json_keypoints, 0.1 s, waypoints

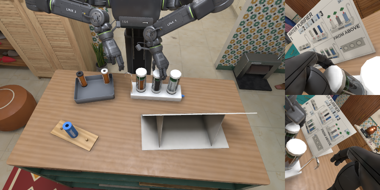R 446 -63 248, 0 0 -100, 82 57 0, 70, tips 13 -2 105, 20 80 106, 6 80 106, -8 34 55, -18 33 50. L 424 135 167, 1 -1 -100, -83 -56 0, 62, tips 13 -2 104, 20 -76 105, 5 -77 105, -8 -34 55, -18 -33 50. Base. Camera 1012 85 775, -59 -3 -80, -6 100 2
{"right": {"points": [446.5, -62.6, 368.1, 409.6, -88.7, 248.1, 483.4, -37.2, 248.0], "thumb": [12.7, -2.2, 104.7], "index": [20.4, 80.2, 105.7], "middle": [5.6, 80.4, 105.5], "ring": [-8.4, 34.0, 55.5], "little": [-17.9, 32.8, 50.0]}, "left": {"points": [423.8, 135.8, 287.2, 390.6, 111.9, 167.2, 458.2, 158.0, 167.2], "thumb": [12.6, -2.0, 104.5], "index": [20.2, -76.4, 105.4], "middle": [5.3, -76.5, 105.1], "ring": [-8.4, -33.5, 55.5], "little": [-18.1, -33.1, 50.1]}, "base": [0.0, 0.0, 0.000]}

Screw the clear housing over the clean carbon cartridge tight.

{"right": {"points": [447.0, -61.8, 367.9, 409.7, -87.9, 248.0, 484.2, -37.0, 247.7], "thumb": [12.9, -2.8, 104.6], "index": [20.3, 80.4, 105.7], "middle": [5.6, 80.2, 105.5], "ring": [-8.4, 34.0, 55.6], "little": [-17.7, 32.9, 50.1]}, "left": {"points": [424.4, 135.4, 286.2, 391.3, 112.1, 166.1, 458.3, 158.6, 166.3], "thumb": [12.6, -1.8, 104.5], "index": [20.0, -76.6, 105.4], "middle": [5.3, -76.4, 105.1], "ring": [-8.4, -33.4, 55.4], "little": [-17.9, -33.2, 50.1]}, "base": [0.0, -0.4, 0.000]}
